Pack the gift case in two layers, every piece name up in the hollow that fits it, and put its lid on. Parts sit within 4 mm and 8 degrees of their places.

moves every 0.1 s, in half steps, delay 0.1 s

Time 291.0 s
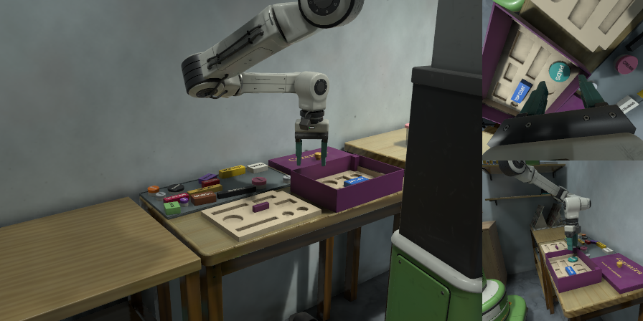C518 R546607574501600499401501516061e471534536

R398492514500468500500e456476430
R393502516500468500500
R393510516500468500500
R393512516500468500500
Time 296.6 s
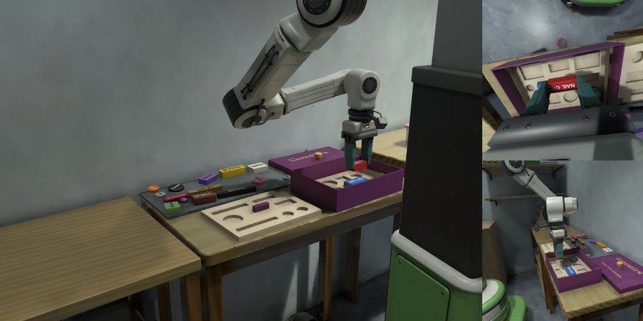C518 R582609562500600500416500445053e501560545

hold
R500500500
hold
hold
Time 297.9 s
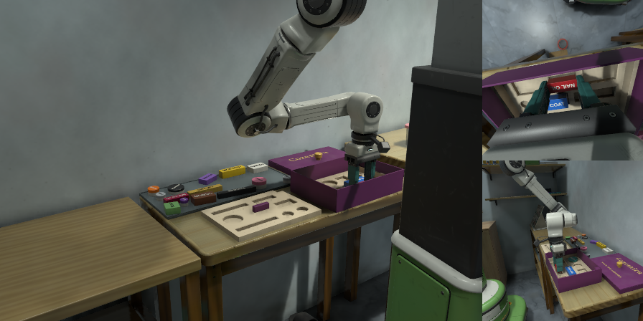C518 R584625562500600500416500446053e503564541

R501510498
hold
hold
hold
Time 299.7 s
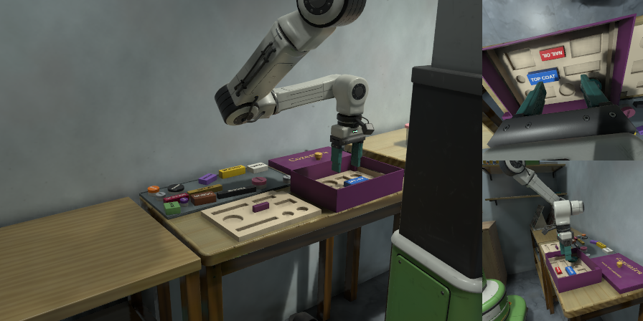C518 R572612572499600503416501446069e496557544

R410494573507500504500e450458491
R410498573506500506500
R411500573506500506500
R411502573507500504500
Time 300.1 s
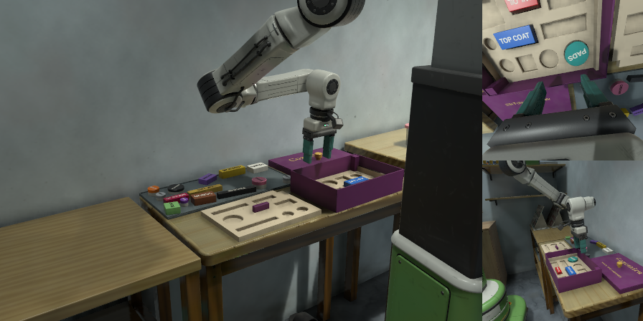C518 R551611589495599509416500446069e483547542

R410502573507500504500e469470492
R410502571509500505500e472470495
R411502573509500505500e478472497
R411502573507502504500e484476499
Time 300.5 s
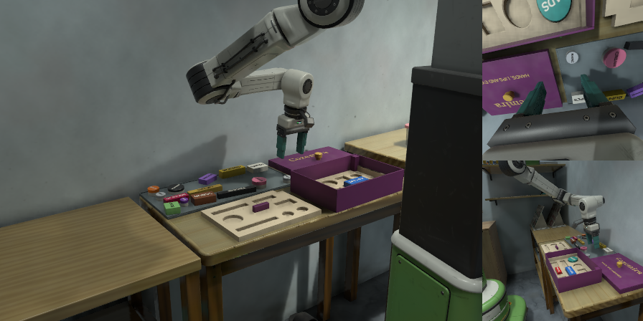C518 R534611603492599513416500446069e479542540

R412504571507500504500e489480502
R413506569507500504500e492484504
R424512561507500504500e500492506
R447522543e504500506
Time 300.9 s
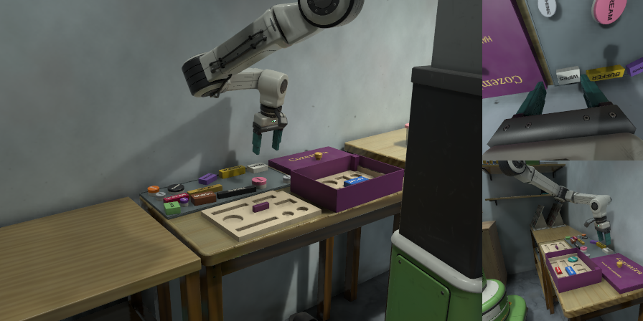C518 R516612618489598518416500446069e476538541

R473522523
R490512509
hold
hold
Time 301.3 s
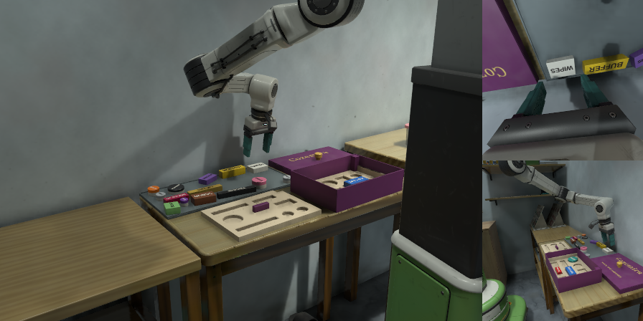C518 R510616623488598519416500446069e477538542

hold
hold
R501512498
R501526498
R501538498
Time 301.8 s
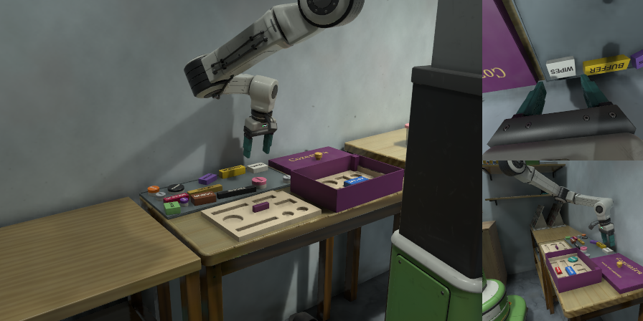C518 R510618623488597519416500446069e477539542

R500542500
R500538500
R498528499
R501514498
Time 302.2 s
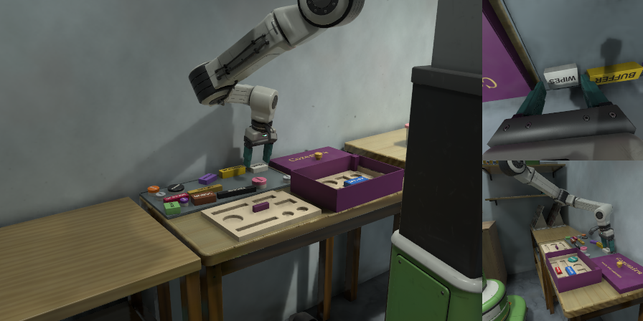C518 R510626623488597519416500446069e480543542

hold
hold
R500500500
R500500500500500500487
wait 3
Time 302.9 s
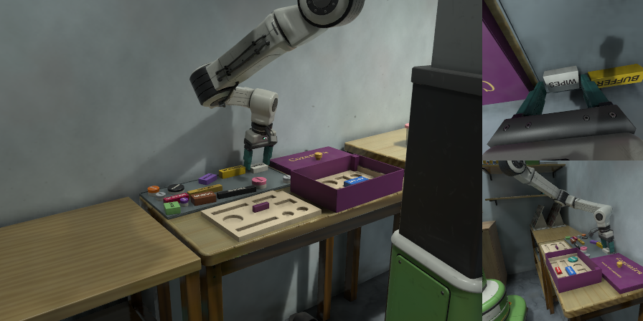C518 R510627622488597519416500446069e481544541

hold
hold
R500496500
R503478499e490486503
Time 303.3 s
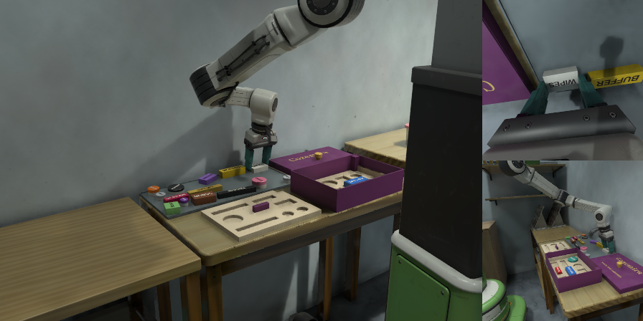C518 R510627622488597519416500446059e481544541

R507456498e485476501
R524442487e484476499
R544440475e487482500
R569450465e495492502
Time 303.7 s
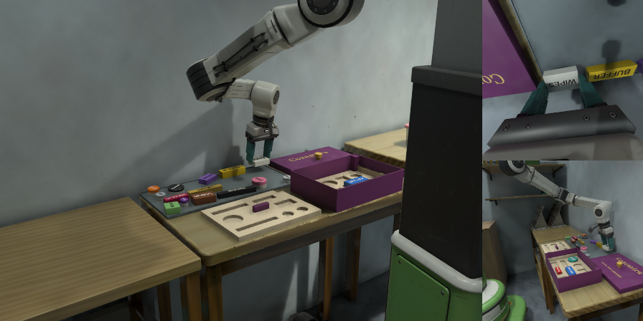C518 R513619621488597519416501446059e478540541

R584464457e506500508
R593478451e514508513
R594486448e520514515
R596490448e527518520
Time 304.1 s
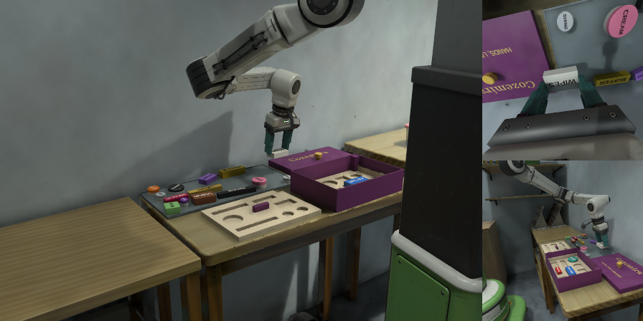C518 R529611613488597519416500446059e479540543

R595490450e534520524
R595492450e540522526
R595492450e545522528
R596492448e551524530
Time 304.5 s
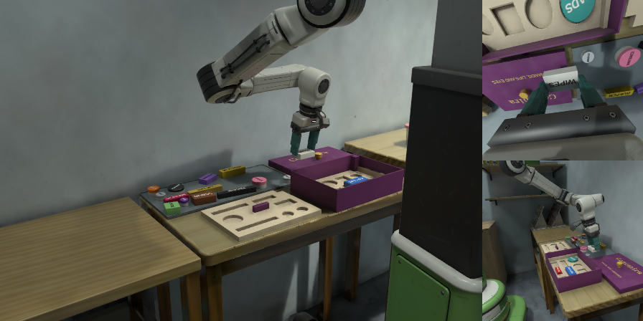C518 R549609602488597519416500446059e486544548

R596492448500498500500e557526532
R595492450e563526532
R595492450e570526530
R595492450e574526530
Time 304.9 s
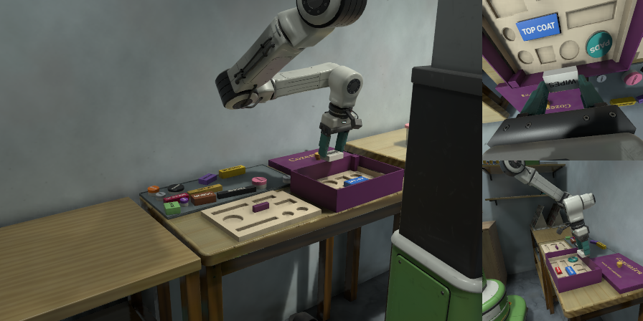C518 R570608591488597519416500445059e498549554

R594492448e579526527
R593494450e581510536
R588500452e580484551
R567510464e565476545
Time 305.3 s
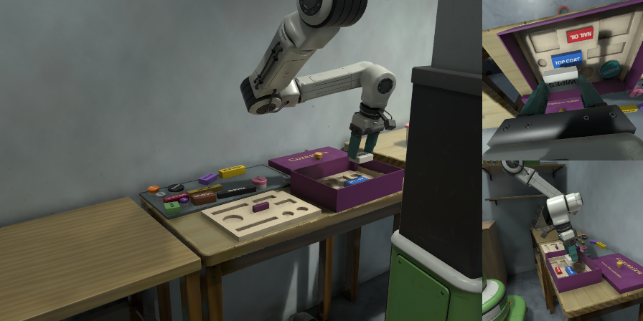C518 R590606580488597519416500445059e514554561

R544518477e543490523
R520514490
hold
R500500500
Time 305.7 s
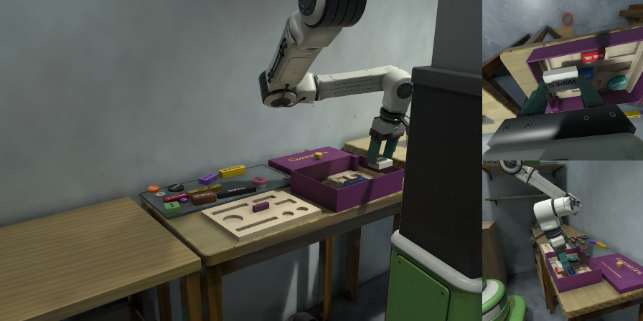C518 R600609574488597519416500445059e524551567

R500500500
hold
hold
R500518500
R500538500
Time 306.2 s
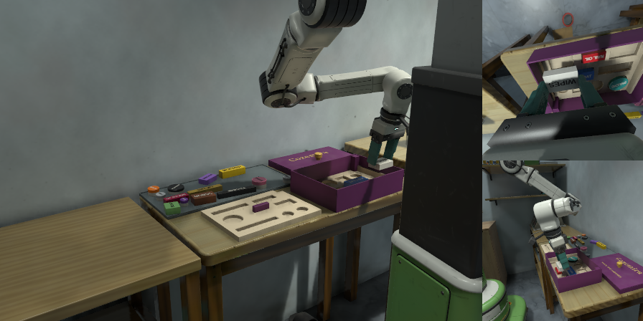C518 R600610574488597519416500445059e524552566

R500556500
R501562498e501518484
R501556498e500514487
R500540500501500498500e501510490
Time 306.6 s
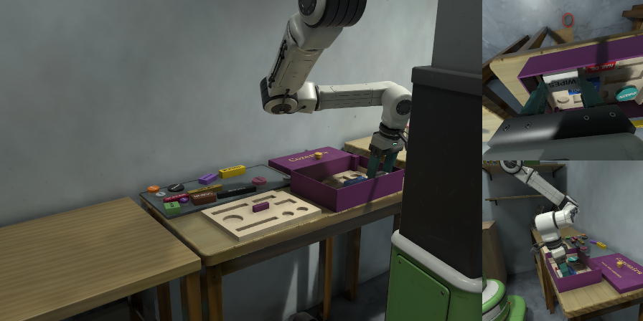C518 R600621574488597519416500445059e525555564

R500528500
R500518500
R500510500
R500502500
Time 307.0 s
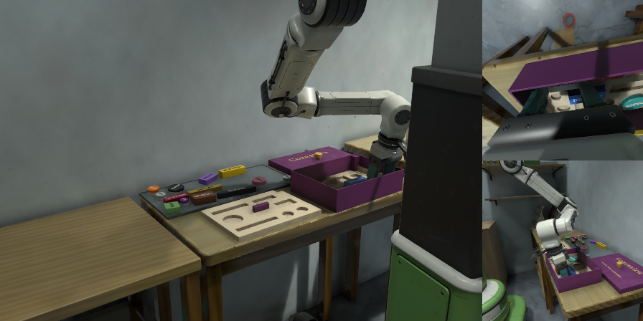C518 R600627574489597519416501445059e525557562

hold
hold
R500500500500500500510
R500500500500500500506
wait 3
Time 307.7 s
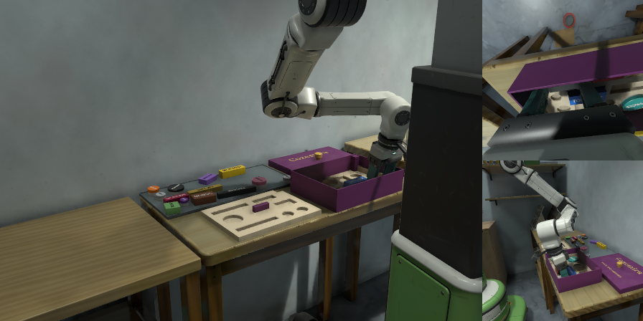C518 R600627574489597519416501445059e525557562

hold
R500486500
R497466501
R484450503499502497500
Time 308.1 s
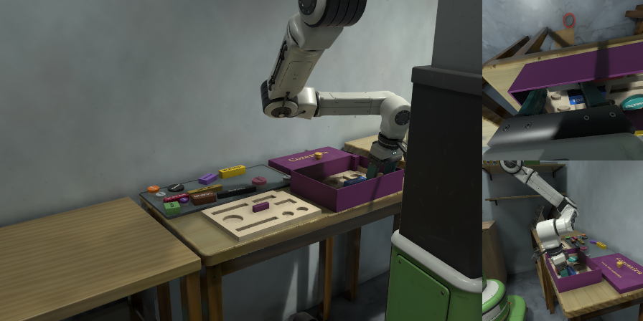C518 R600626574489598519416501445065e525557562

R461444503497508497500e452470509
R434448507496512499500e427460504
R413462508494516498500e406458491
R402478509492518497500e395458474
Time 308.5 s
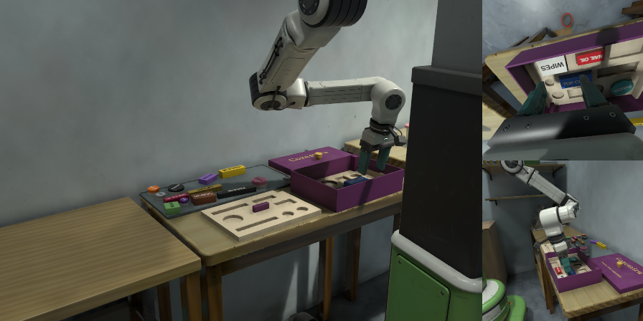C518 R593616575491598518414502450065e515551563

R396488509492518497500e393456466
R395494510492518497500e398452459
R395496510491518497500e404450452
R395496510491518497500e412448449
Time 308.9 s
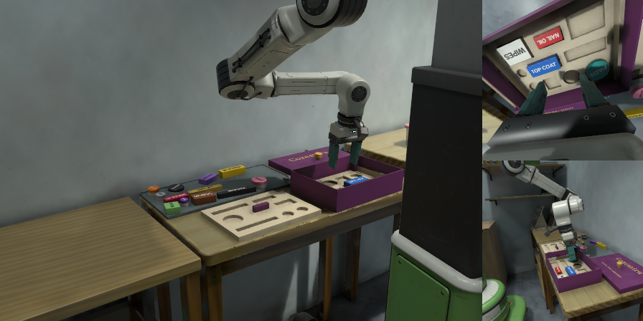C518 R571612577496599514408501462065e493542556

R393498510492518497500e421448447
R394498508492518499500e429446448
R394496508492518499500e438448447
R393496510492520499500e446450448
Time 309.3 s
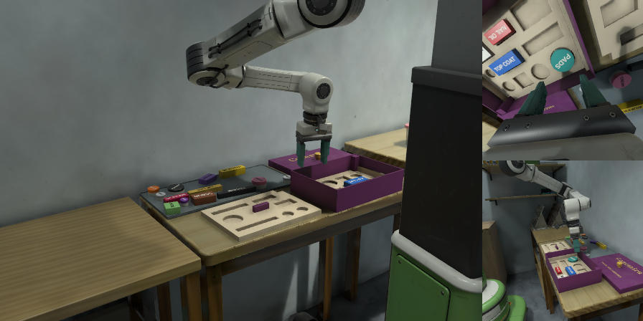C518 R546612580499600508403501476065e472528542

R393498510492520499500e454452450
R395500510492518499500e461456455
R397502509494516500500e468464457
R413510508494514500500
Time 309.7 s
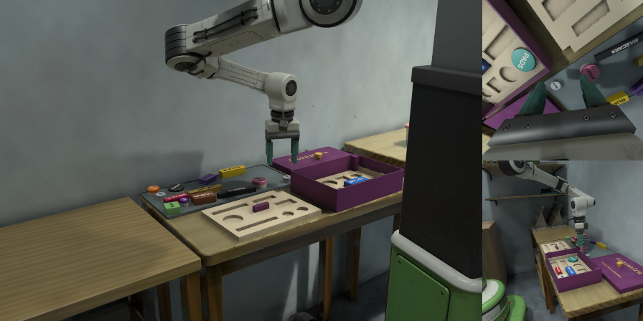C518 R526611582500600503401501488065e465520535

R439518506
R465520503
R485510499
R498502499
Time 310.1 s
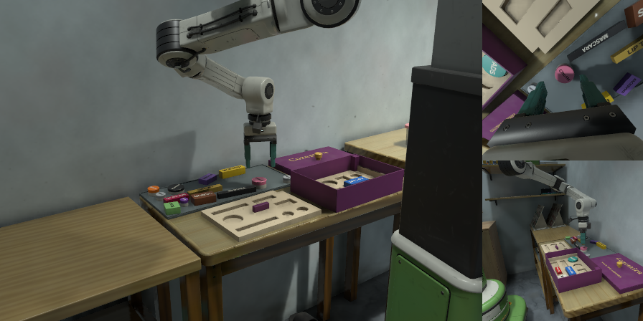C518 R512615583501600500400501494065e461518529

hold
hold
hold
R500514500500500500490
R500532500
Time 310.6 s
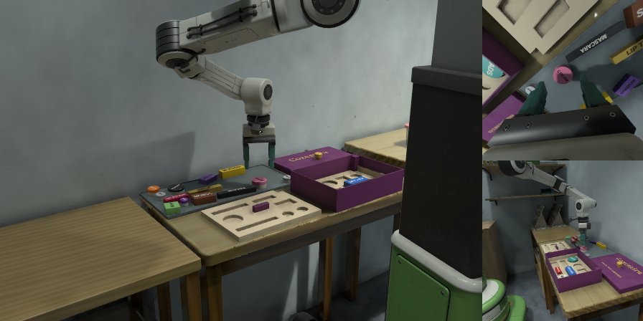C518 R511615583500600500400500494065e461519529

R500546500
R500550500
R500544500e511524506
R500532500
